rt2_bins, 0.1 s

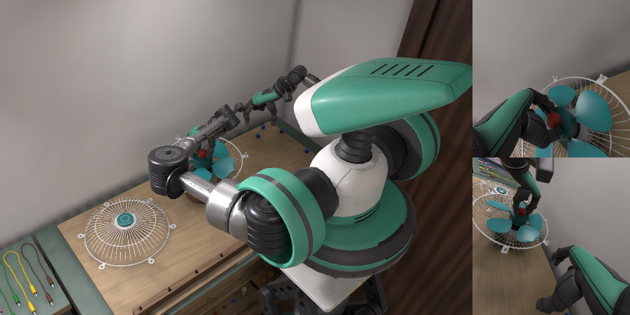R 526 -243 233, 0 1 -100, 77 64 1, 76, tips 15 1 124, 24 92 125, 6 92 125, -10 40 66, -21 39 60. L 544 -2 201, -1 1 -100, -95 -31 0, 25, tips 16 -25 124, 24 -65 125, 7 -66 125, -10 -40 64, -21 -39 57. Base. Camera -349 637 1159, 56 -49 -67, -64 -77 4

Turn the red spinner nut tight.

0 128 128 128 128 128 128 51 128 128 128 128 128 128 128 128 128 128 128 128 128 128 128 128 128 127 128 128 89 228 128 128 128 128 128 128 128 129 128 128 128 127 128 128 128 128 128 128
